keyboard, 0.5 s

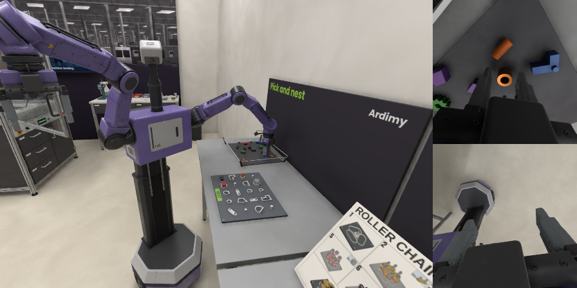R -434 146 479, 0 100 0, -71 0 -70, 94. L 367 600 1273, -1 100 0, -59 0 -80, 38. Base. Camera 1515, 1 39 92, 100 -1 0

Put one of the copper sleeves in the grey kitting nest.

L> f2 x38
